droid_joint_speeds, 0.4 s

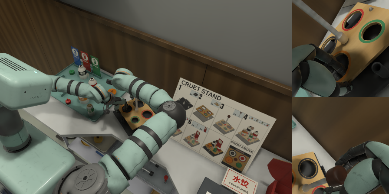R joints 99 37 -86 95 83 -86 111, 555 -10 976, 0 -1 -100, 100 2 0, 39, tips 12 14 104, 18 65 105, 3 65 105. L joints 62 41 -66 103 57 -74 75, 513 56 843, 0 0 -100, -91 42 0, 9, tips 13 -28 104, 17 -49 105, 3 -50 105. Torso joints 246. Base. Camera -34 -464 1765, 56 38 -74, 56 -83 0

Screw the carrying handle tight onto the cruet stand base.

[-0.36, 0.27, 0.38, -0.16, 0.45, 1.09, -2.95, 0.52, 0.000, 0.000, 0.000, 0.000, 0.000, 0.000, 0.000, 0.000, 0.000, 0.00, 0.00, 0.00, 0.00, 0.00, 0.00, 0.00, 1.00, 0.000, 0.000, 0.000, 0.000, 0.000, 0.000, 0.000, 0.000, 0.000, 0.000, 0.000, 0.000, 0.000]
